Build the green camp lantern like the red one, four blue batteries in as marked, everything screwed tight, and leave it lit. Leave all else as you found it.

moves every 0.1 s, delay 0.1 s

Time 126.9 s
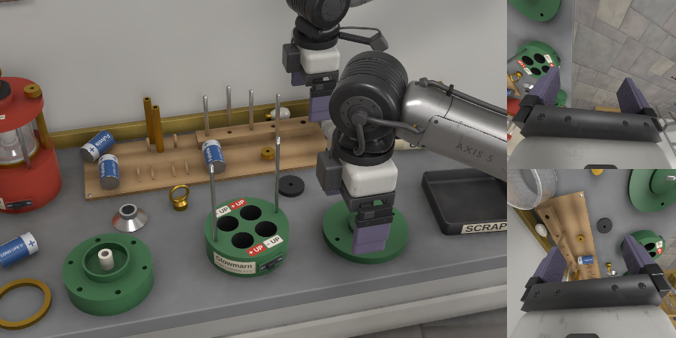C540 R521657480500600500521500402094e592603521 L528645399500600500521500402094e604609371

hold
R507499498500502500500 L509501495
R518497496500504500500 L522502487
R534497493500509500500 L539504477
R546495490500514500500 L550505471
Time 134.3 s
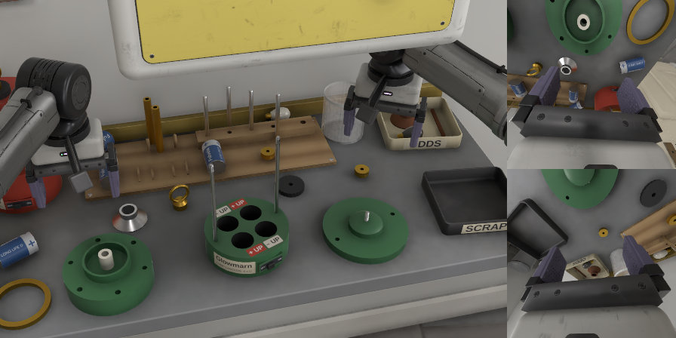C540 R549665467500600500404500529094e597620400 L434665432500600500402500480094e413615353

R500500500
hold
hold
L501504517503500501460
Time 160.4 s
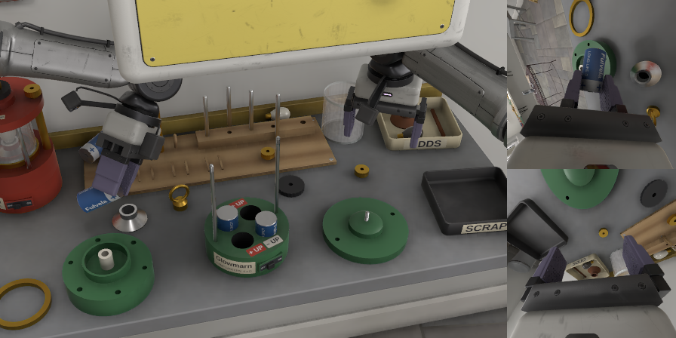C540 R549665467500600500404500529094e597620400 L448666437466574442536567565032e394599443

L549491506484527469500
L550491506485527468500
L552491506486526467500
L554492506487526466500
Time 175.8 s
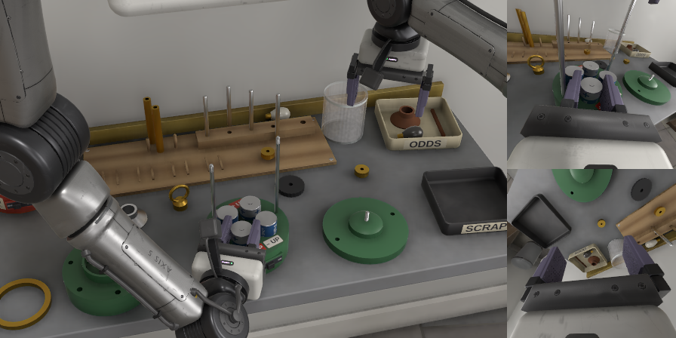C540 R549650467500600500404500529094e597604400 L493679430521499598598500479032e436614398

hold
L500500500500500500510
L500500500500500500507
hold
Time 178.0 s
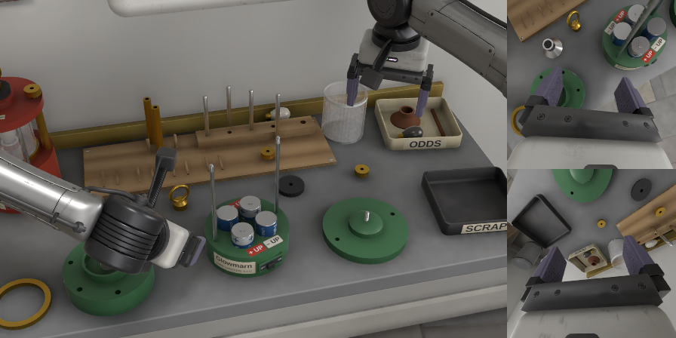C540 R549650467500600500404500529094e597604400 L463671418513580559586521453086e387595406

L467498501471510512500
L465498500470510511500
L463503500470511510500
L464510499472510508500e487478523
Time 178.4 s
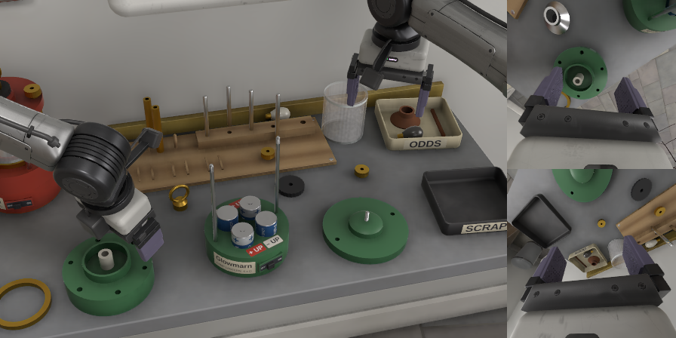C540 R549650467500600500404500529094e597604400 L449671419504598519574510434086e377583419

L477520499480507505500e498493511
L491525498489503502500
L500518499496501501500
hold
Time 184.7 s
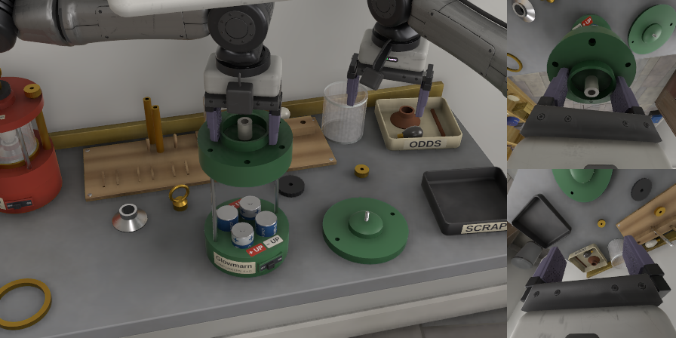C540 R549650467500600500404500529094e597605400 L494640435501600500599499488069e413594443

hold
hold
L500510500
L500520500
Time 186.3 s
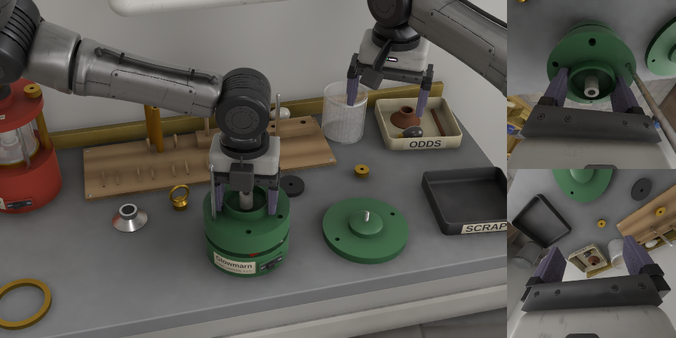C540 R549650467500600500404500529094e597605400 L494675435501600500599499488069e417601436

hold
hold
L500500500500500500510
L500500500500500500508
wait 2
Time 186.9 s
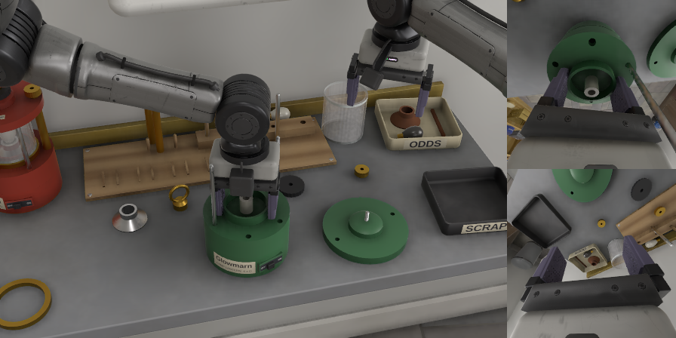C540 R549650467500600500404500529094e597605400 L494675435501600500599499488069e417601435

hold
hold
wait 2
L500487500
L500473500
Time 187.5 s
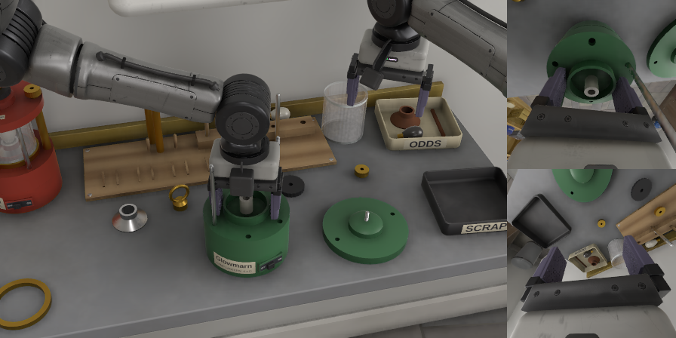C540 R549650467500600500404500529094e597605400 L494675435501600500599499488077e417600436

L499463501
L497459501500500500517e489493506
L485456504
L470457508
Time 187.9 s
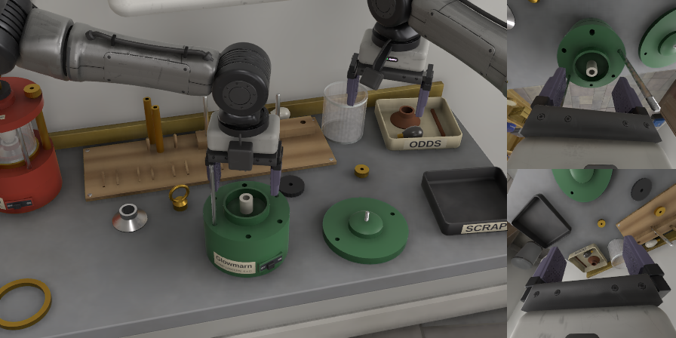C540 R549650467500600500404500529094e597605400 L494658435501600500599499488077e411596439

L455465509
L447474506
L442484501
L439492497
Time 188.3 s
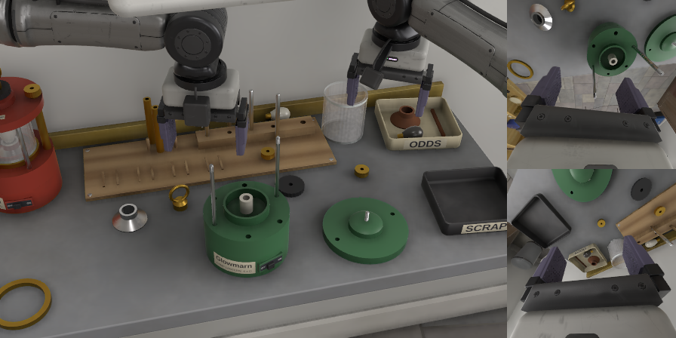C540 R549650467500600500404500529094e597605400 L474645439501600500599499488094e390584437

L439500491500501501500
L441506487
L444513482
L446518479
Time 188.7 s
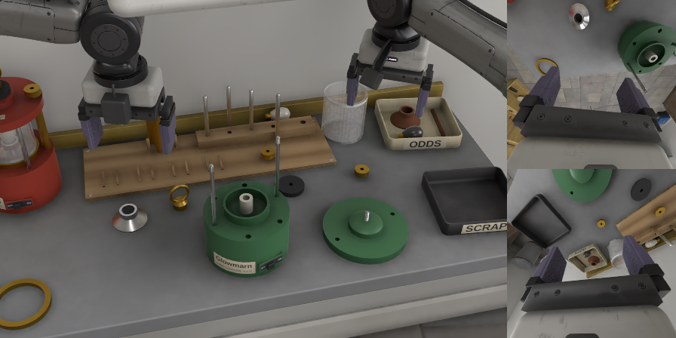C540 R549650467500600500404500529094e597605400 L449645435500600500599500487094e370571423

L450524475
L454529473
L458534472
L462538471
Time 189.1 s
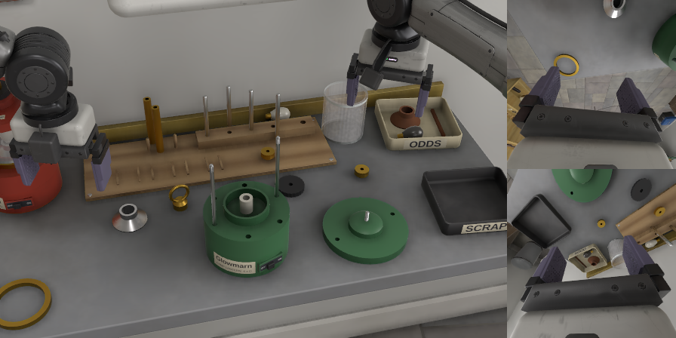C540 R549650467500600500404500529094e597605400 L428656424500600500599500487094e361564409

L468542471
L472545472500501500500
L478548474
L484549478
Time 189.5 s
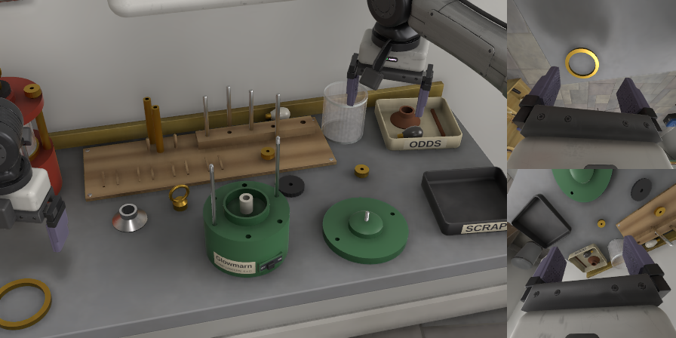C540 R549650467500600500404500529094e597605400 L414675412501600500599500486094e362568402

L492542487
L497531495
L499516500
L500505500
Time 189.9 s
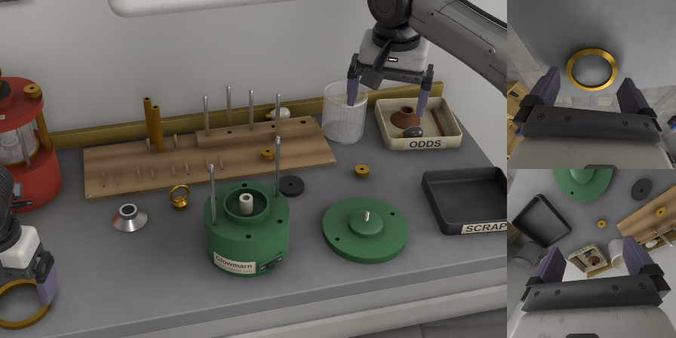C540 R549650467500600500404500529094e597605400 L411691407501600500599499486094e367576402

hold
hold
L501509499
L501516499500500501489
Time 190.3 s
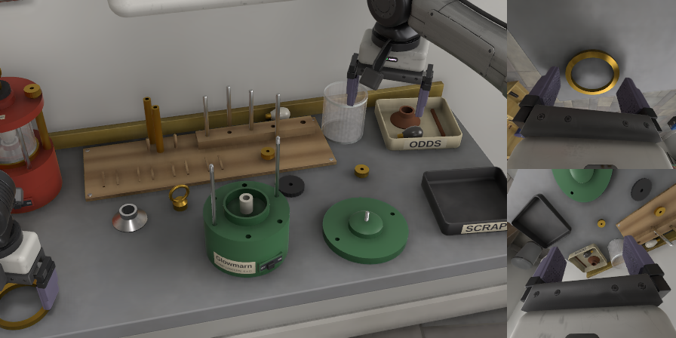C540 R549650467500600500404500529094e597605400 L411692407500600500599500486094e368577402

L502512499
L500504500
hold
hold
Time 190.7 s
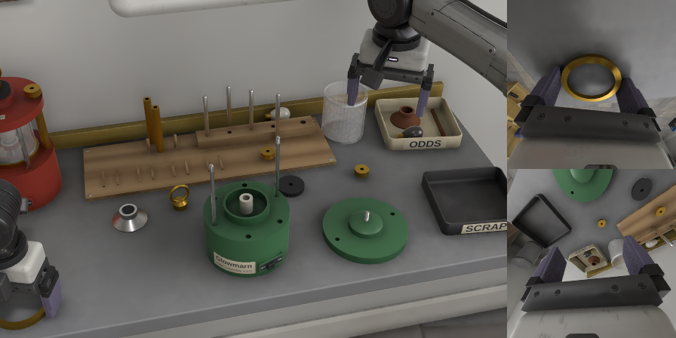C540 R549650467500600500404500529094e597605400 L411696407500600500599500486087e370579403

hold
L501500500500500500493
L501500500500500500504
hold
L500500500
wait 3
L500486500
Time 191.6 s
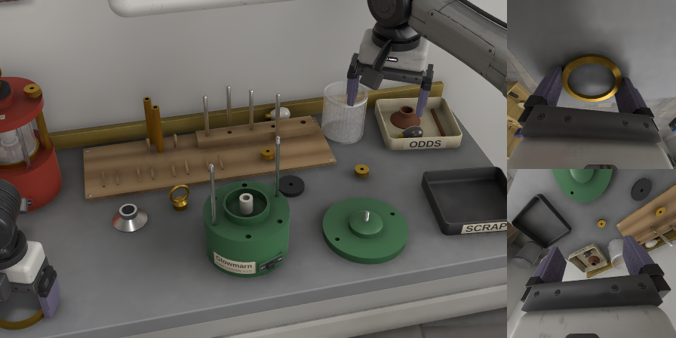C540 R549650467500600500404500529094e597605400 L411696407500600500599500486087e370579403

L500471502
L502456511
L507448521
L517447528
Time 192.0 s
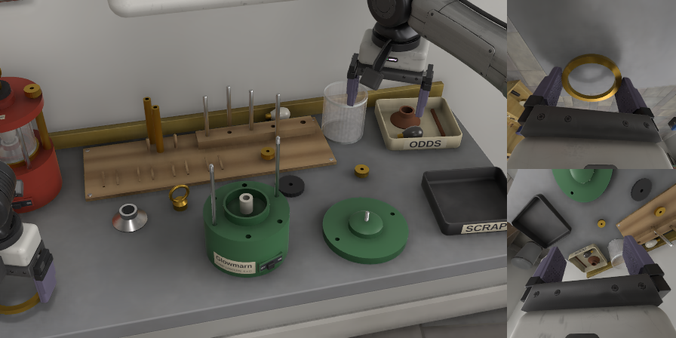C540 R549650467500600500404500529094e597605400 L412682410499600500599501486087e363569403

L526451531
L536457532
L542462532
L548466530500499500500
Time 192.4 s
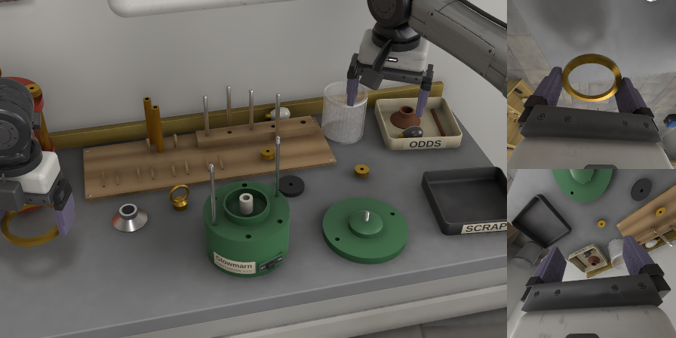C540 R549650467500600500404500529094e597605400 L424662423499600500599501486087e362566410

L552470527
L554474524
L556476522
L558479519e539524542
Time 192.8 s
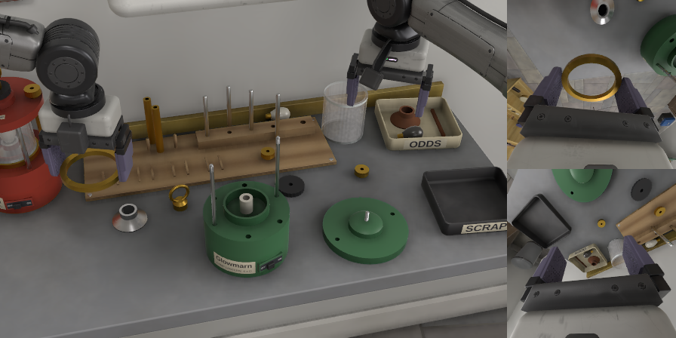C540 R549650467500600500404500529094e597605400 L446649434499600500599501487087e373575425

L560481515
L562483512
L563486507
L563489500
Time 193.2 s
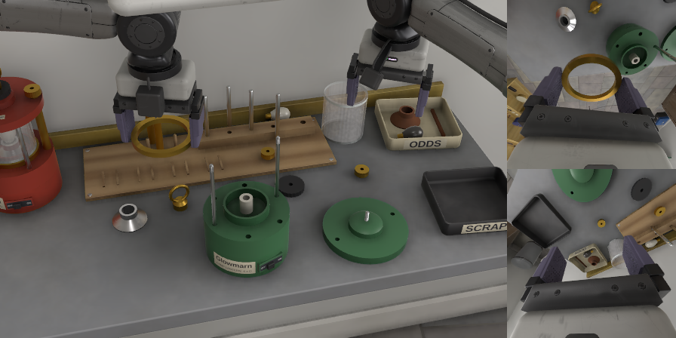C540 R549650467500600500404500529094e597604400 L472641439499600500599501487087e395586441

L559496493
L542516489
L523536489
L507546493
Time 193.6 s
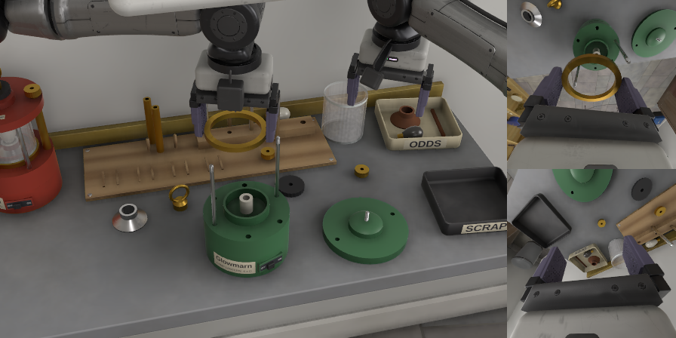C540 R549650467500600500404500529094e597604400 L494644436499600500599501487087e413595443

L501546497500500499500
L499542500
L499537500
L499526500
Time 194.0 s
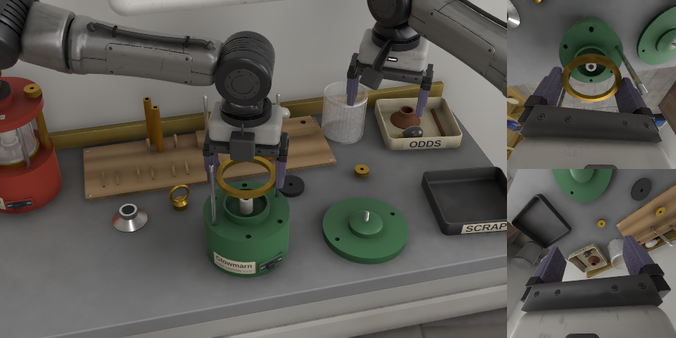C540 R549650467500600500404500529094e597604400 L495663435500600500599500487087e416598438

L499516500
hold
L500502500
hold
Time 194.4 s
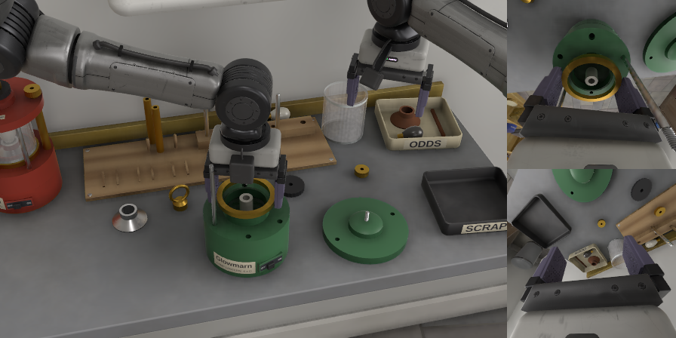C540 R549650467500600500404500529094e597604400 L494669435500600500599500487087e416599437

hold
L500503500
L499506501
L499507500
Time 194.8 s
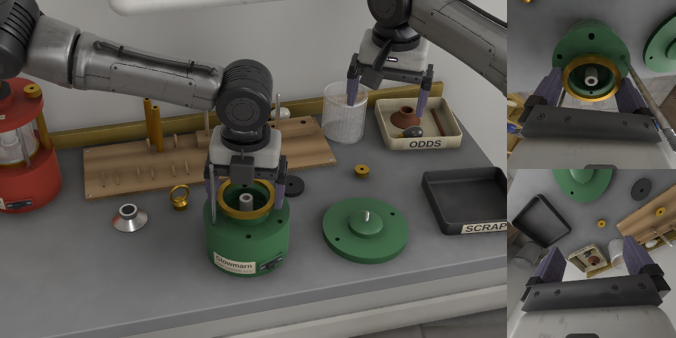C540 R549650467500600500404500529094e597604400 L494670435500600500599500487087e417599437

L500506500
hold
L500502500
hold
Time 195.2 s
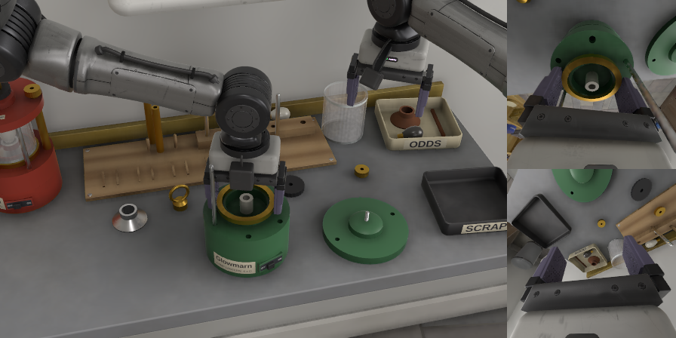C540 R549650467500600500404500529094e597604400 L494672435500600500599500487087e417600437

L500500500
L500500500
L500505500
L500510500
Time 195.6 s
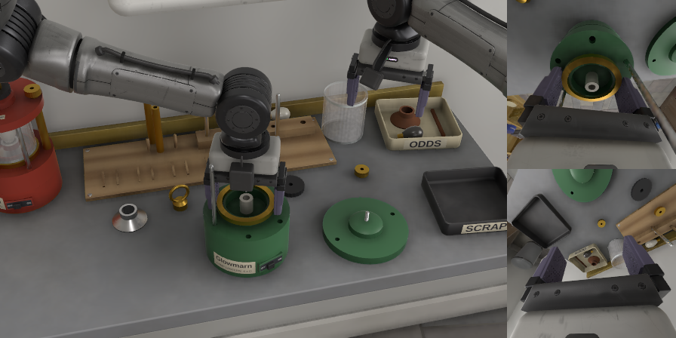C540 R549650467500600500404500529094e597604400 L494673435500600500599500487087e417600436

L501508500
hold
hold
hold
L499500500500500500510
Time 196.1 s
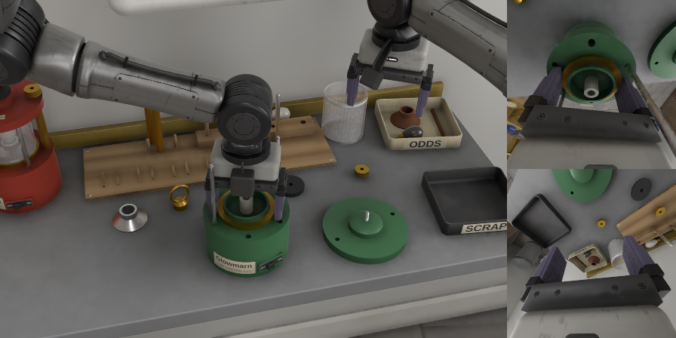C540 R549650467500600500404500529094e597604400 L494675435499600500599501487087e418600436

hold
hold
hold
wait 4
L501488500
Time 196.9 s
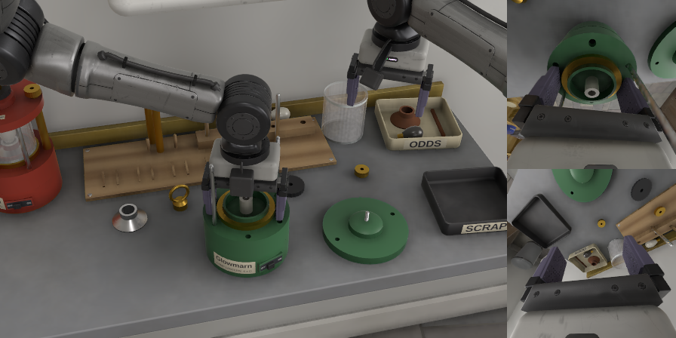C540 R549650467500600500404500529094e597604400 L494675435500600500599500487094e418600436

L501475500
L500464501
L497462501500500500460
L483469505500500500460
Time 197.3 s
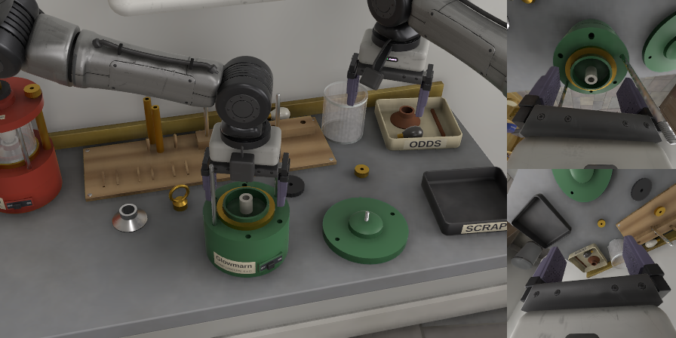C540 R549650467500600500404500529094e597604400 L494664435500600500599500487094e414597439

L467482510500500500460
L454500514
L449515516499500500460
L448523516499501500467
